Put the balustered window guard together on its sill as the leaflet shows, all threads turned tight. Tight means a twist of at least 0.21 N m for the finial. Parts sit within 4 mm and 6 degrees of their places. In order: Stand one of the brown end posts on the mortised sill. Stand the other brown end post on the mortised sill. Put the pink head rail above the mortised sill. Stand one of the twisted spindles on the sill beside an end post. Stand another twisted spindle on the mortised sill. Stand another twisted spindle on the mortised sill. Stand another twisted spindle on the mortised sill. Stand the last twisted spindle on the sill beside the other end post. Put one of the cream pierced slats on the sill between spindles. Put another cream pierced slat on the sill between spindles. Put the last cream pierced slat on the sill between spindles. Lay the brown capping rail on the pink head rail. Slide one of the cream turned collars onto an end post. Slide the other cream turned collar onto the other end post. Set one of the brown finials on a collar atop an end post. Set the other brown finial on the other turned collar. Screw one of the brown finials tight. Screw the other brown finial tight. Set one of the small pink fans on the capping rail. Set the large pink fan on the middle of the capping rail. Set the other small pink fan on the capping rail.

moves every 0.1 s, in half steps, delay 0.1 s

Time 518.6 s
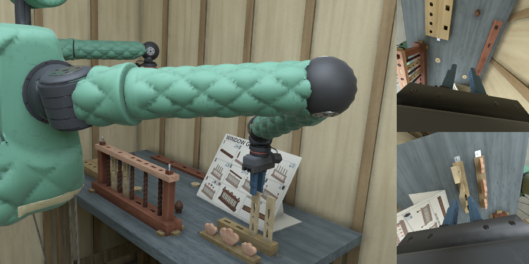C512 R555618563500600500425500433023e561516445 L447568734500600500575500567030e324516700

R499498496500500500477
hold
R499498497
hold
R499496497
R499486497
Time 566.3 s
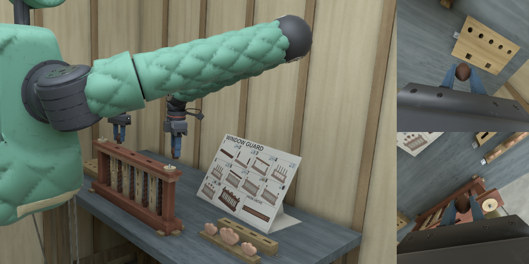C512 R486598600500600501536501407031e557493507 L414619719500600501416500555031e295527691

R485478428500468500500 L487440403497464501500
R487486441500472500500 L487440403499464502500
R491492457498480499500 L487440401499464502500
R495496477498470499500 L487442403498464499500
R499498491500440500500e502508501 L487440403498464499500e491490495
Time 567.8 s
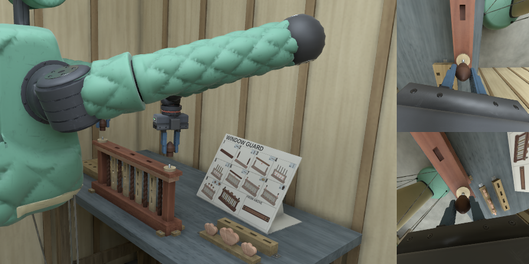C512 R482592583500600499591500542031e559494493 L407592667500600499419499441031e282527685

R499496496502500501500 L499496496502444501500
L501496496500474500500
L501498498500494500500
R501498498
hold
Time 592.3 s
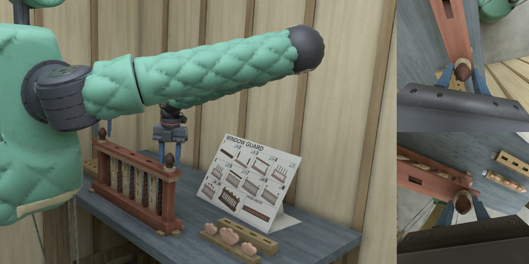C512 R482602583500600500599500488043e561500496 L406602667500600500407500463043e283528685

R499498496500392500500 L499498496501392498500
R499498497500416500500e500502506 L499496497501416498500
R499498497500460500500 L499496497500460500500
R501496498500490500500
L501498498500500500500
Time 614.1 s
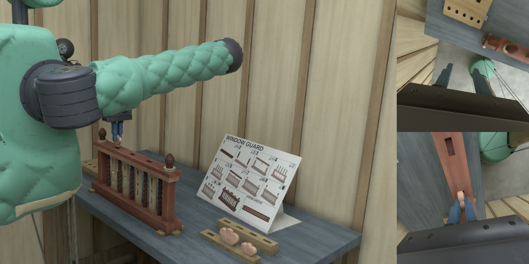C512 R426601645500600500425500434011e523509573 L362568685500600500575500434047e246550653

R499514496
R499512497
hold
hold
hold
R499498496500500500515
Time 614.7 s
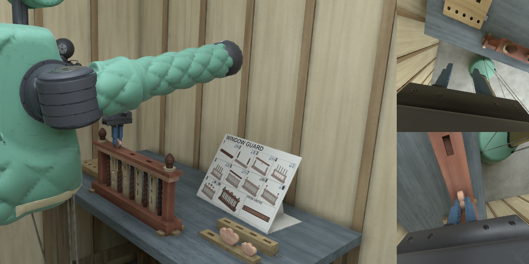C512 R426604645500600500425500434011e523511574 L362568685500600500575500434047e246550653

hold
hold
hold
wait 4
R501490498
R501476498
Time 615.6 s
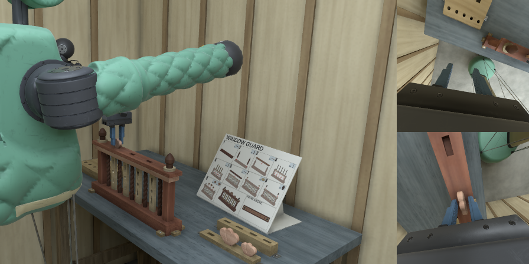C512 R426604645500600499425500434026e523511574 L362568685500600500575500434047e246550653

R507456492
R516434482
R537438464
R565462441e549480440
R582486428e562490423
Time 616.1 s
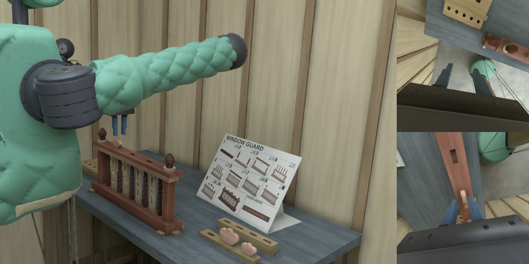C512 R430592642500600500425500434026e527504567 L362568685500600500575500434047e246550653

R590492424e565496416
R587494425e558498416
R585496424e558502410
R585496424500498500503e556506403
R585494424e548502402
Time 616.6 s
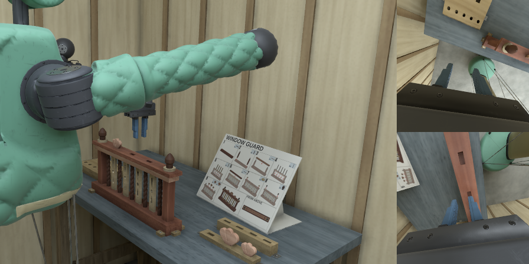C512 R453590622500600500425500434026e545501542 L363568685500600500575500434047e246550653

R588494423
R585494424
R585496424
R585496424e528504392
R585500426
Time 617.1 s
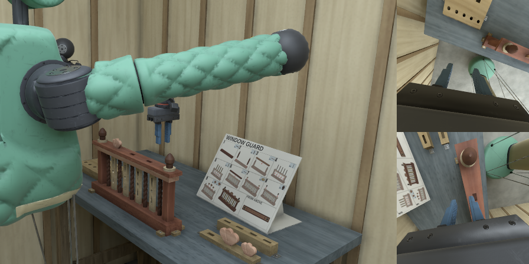C512 R477590602500600500425500434029e558502510 L362568685500600500575500434047e246550653

R586504427
R585520426
R576540432e513534408
R570560438e508536423
R564574443e504542436
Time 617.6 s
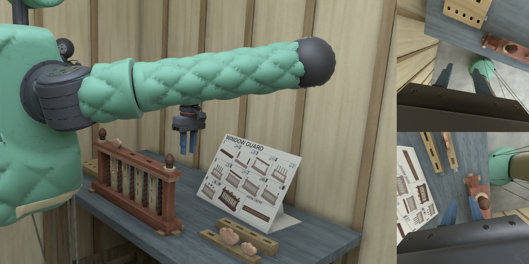C512 R501596582500600500425500433029e564509474 L362568685500600500575500434047e246550653

R561578448
R559578447
R559578446
R559580446e498538449
R561580446
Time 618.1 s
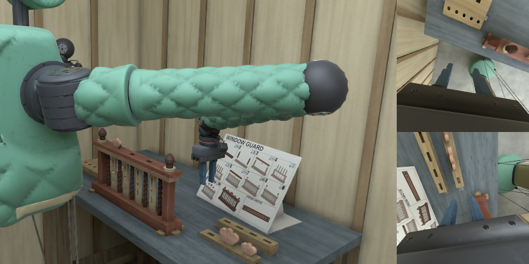C512 R516616569500600500425500434029e564520459 L362568685500600500575500434047e246551653

R561580446
R556578451
R549572457
R536564467e497526484
R519546481e501512503
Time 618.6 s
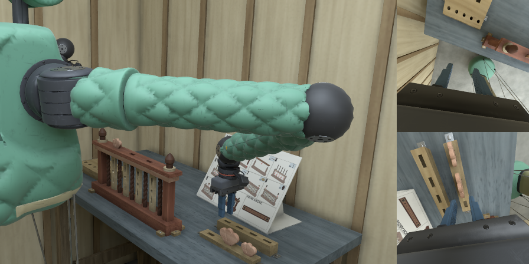C512 R532638556500600500425500433029e562530445 L362568685500600500575500434047e246550652

R506524494e503508511
R501506498
hold
R499496497
hold
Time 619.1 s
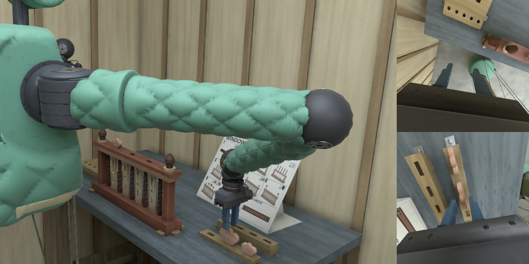C512 R534645554500600500425500433029e562532445 L362568685500600500575500434047e246550653

R501502498
R501510498
R500520500
R500530500
R501532498
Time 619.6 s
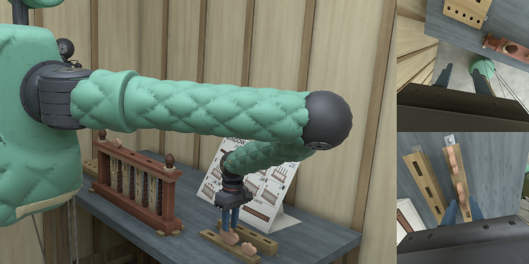C512 R534647554500600500425500434029e562533446 L362568685500600500575500434047e246550653

R501524498
R499514496
hold
hold
R500498500500500500471
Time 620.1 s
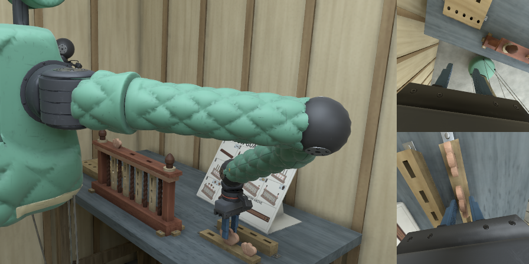C512 R534653554500600500425500434029e563536448 L362568685500600500575500434047e246550653

hold
hold
hold
R499496496
R499486496
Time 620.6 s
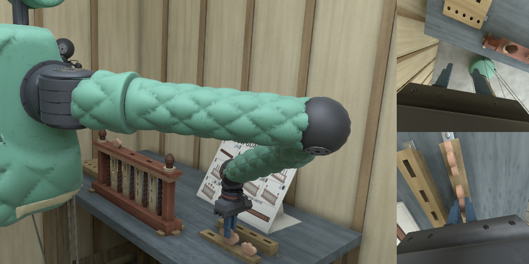C512 R534653555500600500425500434011e563536448 L362568685500600500575500434047e246550653

R498472499
R490448505e503476505
R479426512e501470509
R465416524e505464525
R451418535 Le506494508
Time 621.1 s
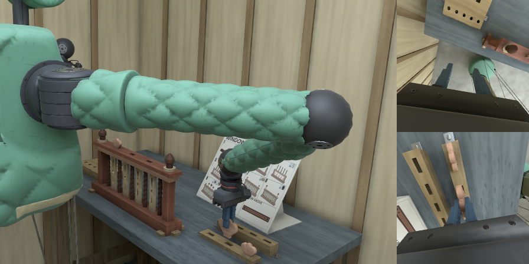C512 R531640557500600500425500434011e563530448 L362568685500600500575500434047e246550652

R447420542
R443420540e508466555
R445418541
R443418540
R443418540
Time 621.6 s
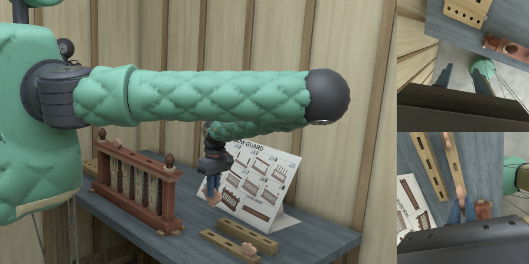C512 R518621567500600500425500434011e564522458 L362568685500600500575500434047e246550653

R445418541e499456567
R445418541e497450568
R445418541
R443418540
R443424540
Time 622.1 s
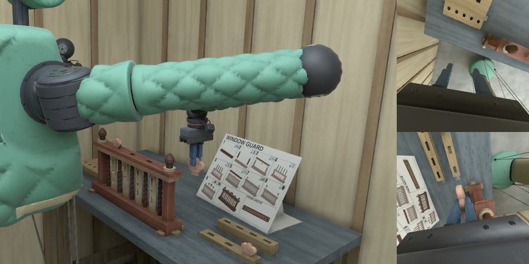C512 R503599579501600500425500434011e564510474 L362568685500600500575500434047e246551653

R439430546e490456579
R432444549e485460592
R423472555e482476608
R418500560e478494621
R417514562e475502622
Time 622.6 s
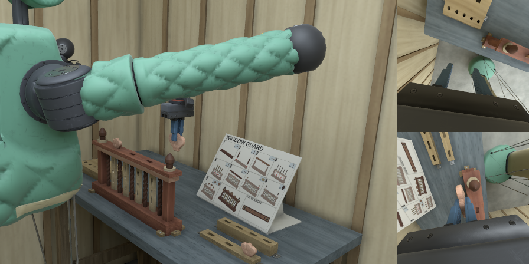C512 R485584593500600500425500434011e560499496 L362568685500600500575500434047e246550653

R417516562e469508622
R420516560e464510619
R418516558e459512615
R418514560e456514612
R418516560e450516610
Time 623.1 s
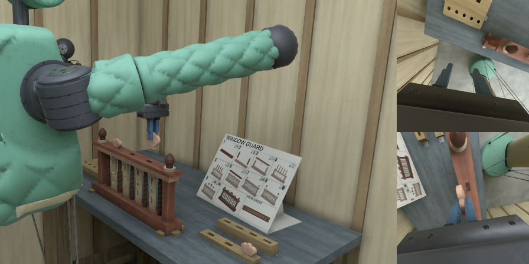C512 R463588611500600499425500434011e552499528 L362568685500600500575500434047e246551653

R425516556e452516598
R435518546
R460518527
R483522507
R499512497
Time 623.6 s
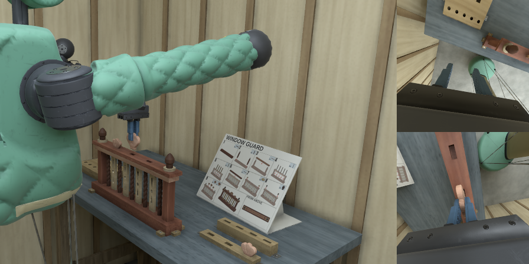C512 R444594625500600499425500434011e540503551 L362569685500600500575500434047e246550653

hold
hold
hold
hold
hold
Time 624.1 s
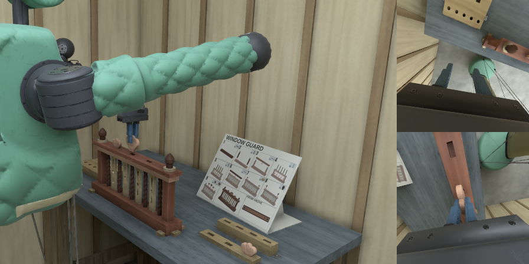C512 R444596625500600500425500434011e540504551 L362568685500600500575500434047e246550653

R501504498
R501510498
R499512497
R499514497503498499500
R499514497
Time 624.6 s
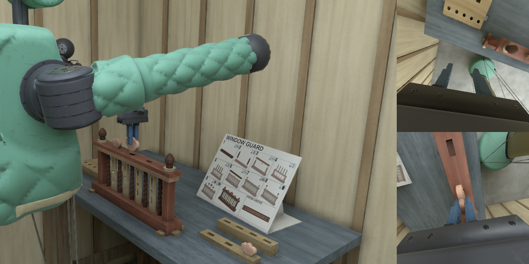C512 R444598625500600500425500434011e540505552 L362568685500600500575500434047e246550653

R499510497500500500500
R499506497
hold
hold
R499498497502500501515
hold
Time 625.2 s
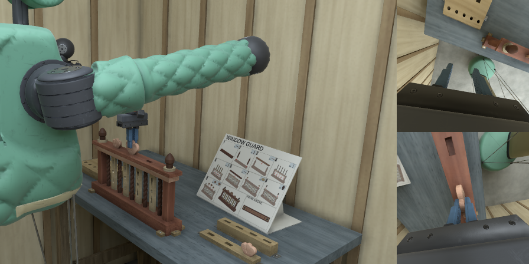C512 R444601625501600500426500433011e540507553 L362568685500600500575500434047e246550653

hold
R501498498
R501490496
R501478496
R504456495
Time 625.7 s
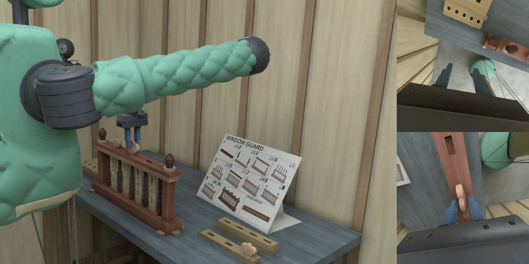C512 R444600625500600500426501433026e540507552 L362568685500600500575500434047e246550653

R508434488e501466484
R528434471e515464461
R559460447e537486432
R581482431e550498409
R585494424e548502404
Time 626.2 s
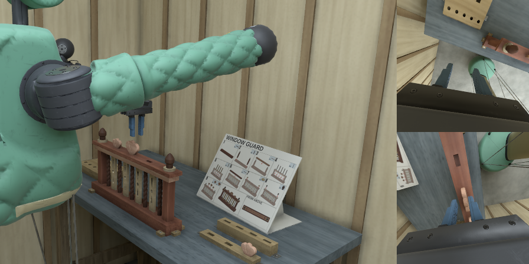C512 R451588620501600501426501433026e545499541 L362568685500600500575500434047e246550653

R582496428
R581498429498500499500
R584500428498500499503
R584498428e531510390
R582498428e525508388
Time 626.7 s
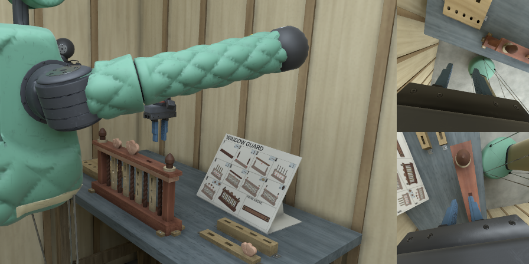C512 R476587599500600500426500433029e559501504 L362568685500600500575500434047e246551653

R583502426e521514387
R582514428e518526390
R581532431e513532401
R575548438e509538413
R569558442e506542422
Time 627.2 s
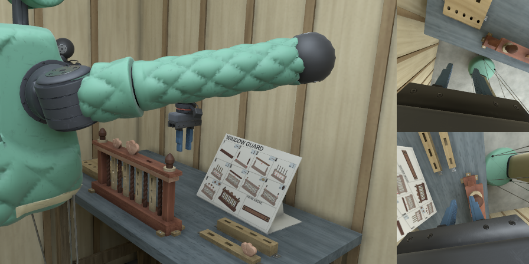C512 R496591582500600500426500433029e563505479 L362568685500600500575500434047e246550653

R564564443e502544427
R564566443e500542429
R564566443e496542434
R564566443e494540433
R567568442e491536436
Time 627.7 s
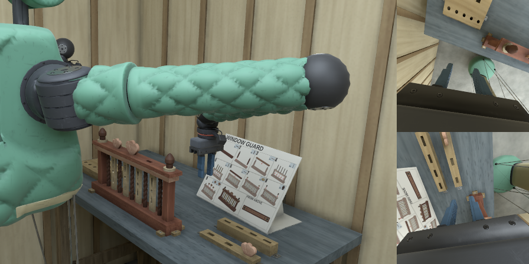C512 R515609567500600500426500433029e563516456 L362568685500600500575500434047e246550653

R564566443
R566564444
R564566443
R566566444
R564568443e487524456
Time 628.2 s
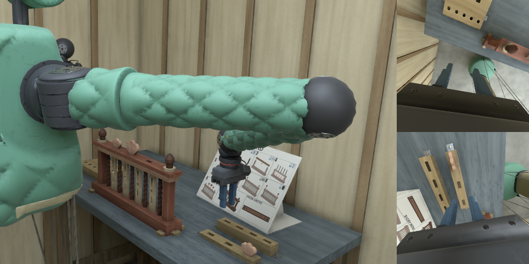C512 R533627552500600500426500433029e560526437 L362568685500600500575500434047e246551653

R561564446e489516469
R553560454
R538552466
R518540483
R504524493
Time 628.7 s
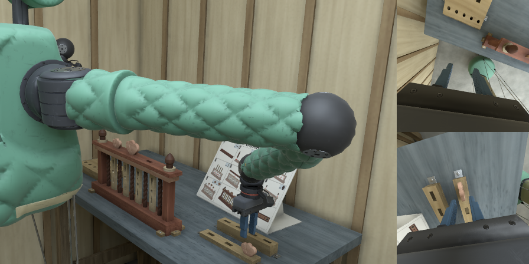C512 R548646539500600500426500433029e557533427 L362568685500600500575500434047e246550653

R501508498
hold
hold
hold
hold
R498506499
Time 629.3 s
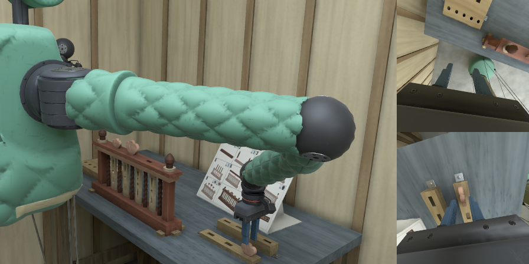C512 R549648539500600500426500433029e557533427 L362568685500600500575500434047e246550653

R498514499e503516509
R501522498e501532504
R501528496500502500500
R501526496
R501516498
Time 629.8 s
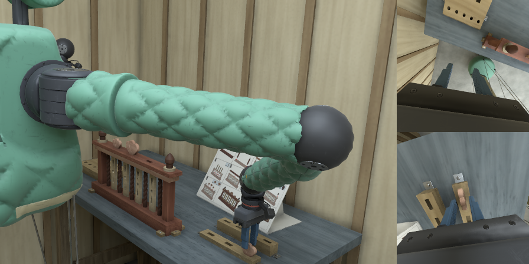C512 R548653539500600500425500434029e557538428 L362568685500600500575500434047e246551653

R499508497
hold
hold
R499498497500500500471
hold
hold
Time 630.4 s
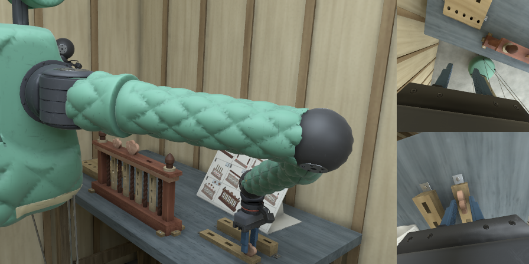C512 R548656539500600500425500434029e557539429 L362568685500600500575500434047e246551653

R501498498
hold
hold
R499490497
R499478497
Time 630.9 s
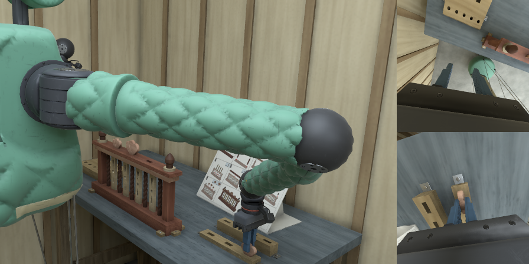C512 R548655539500600500425500434011e557539429 L362568685500600500575500434047e246551653

R492458504
R482434511
R465422524e506476513
R448420538e513474531
R439422548e516474547
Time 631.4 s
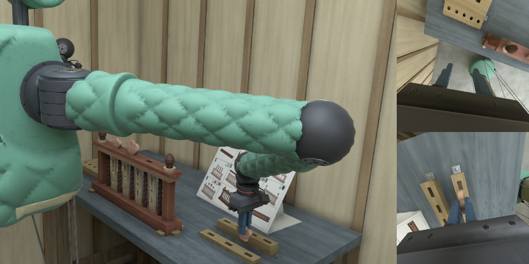C512 R543641543501600500425500434011e557535427 L362568685500600500575500434047e246551653

R436422549e518472554
R435426546e518474556
R437424547e518474556
R435422546e517468564
R432420548e516468568
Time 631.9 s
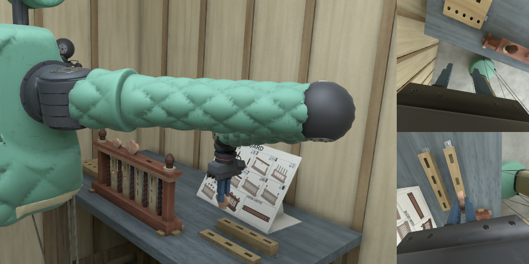C512 R526620557501600500425500434011e561528440 L362568685500600500575500434047e246551653

R435424546e515466572 Le506492508
R437424547e512464575
R437422547e510458579
R433424546e508460580
R437422547e503456583
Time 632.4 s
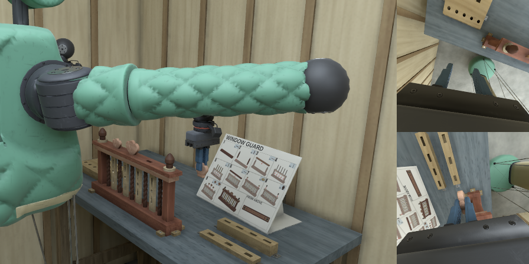C512 R506597571501600500425500434011e564515463 L362568685500600500575500434047e246550653

R434424548e500456584
R432430549e496458591
R426446554e492462604
R420468560e487470620
R415492563e484486627
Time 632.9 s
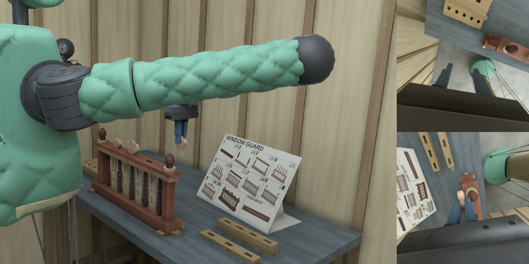C512 R486582587501600499425500434011e562503489 L362568685500600500575500434047e246550653

R416520559e482506627
R424542553e480522620
R429554551e478530615
R437554545e475534603
R452546531e479532579
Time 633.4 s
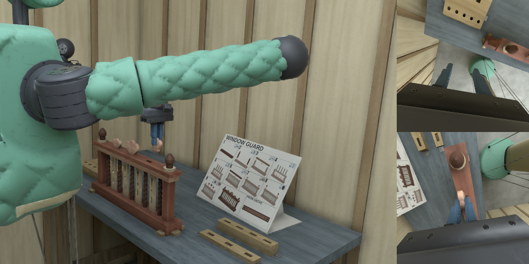C512 R468592601500600499425500434011e558506515 L362569685500600500575500434047e246550653

R475536513
R493522502
R499508497
hold
hold
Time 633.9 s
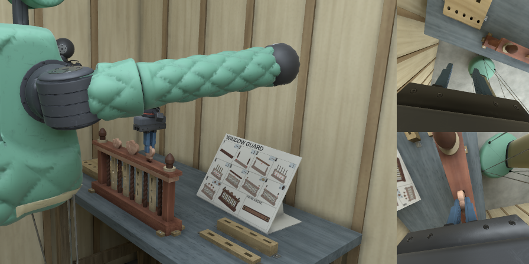C512 R462599605500600500425500434011e555511525 L362568685500600500575500434047e246550653

hold
R501504498
R501510496
R499514496
R499514496
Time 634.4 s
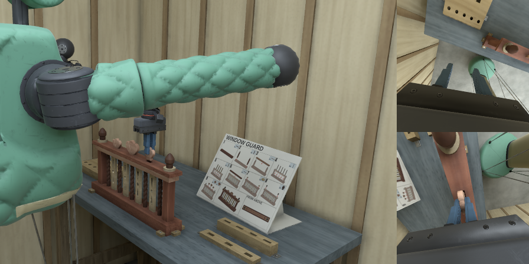C512 R463601605500600500425500434011e555512526 L362568685500600500575500434047e246550653

R499514496
R499510496
R499506497
hold
hold
hold
